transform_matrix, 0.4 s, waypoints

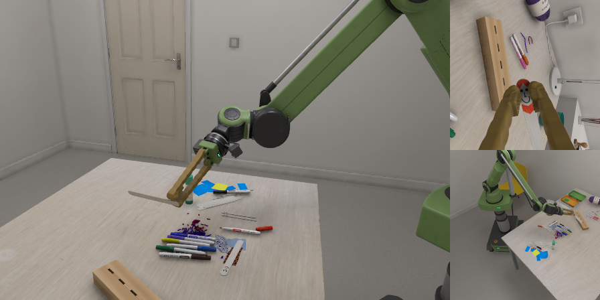R 358 821 919, -35 79 -49, -20 45 87, 11. Camera -260 1085 1278, 79 -50 -34, -52 -85 3
matrix: -0.914 -0.197 -0.355 0.358 -0.406 0.451 0.795 0.821 0.003 0.870 -0.492 0.919; gripper: 0.011

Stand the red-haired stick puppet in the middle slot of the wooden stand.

matrix: -0.912 0.227 -0.342 0.342 -0.199 0.486 0.851 0.845 0.360 0.844 -0.397 0.926; gripper: 0.010
